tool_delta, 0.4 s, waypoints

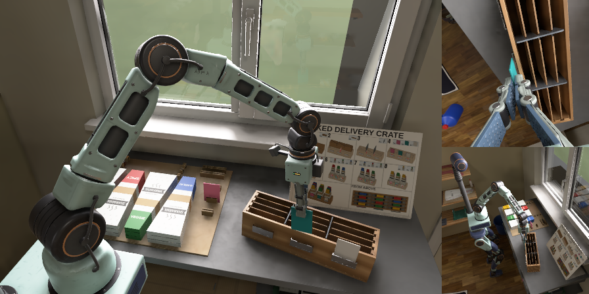R 219 646 665, 11 99 -6, 45 1 89, 2. Base. Camera 846, 0 55 84, 100 1 0

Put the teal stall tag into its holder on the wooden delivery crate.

R497499531500499500498 B499500500
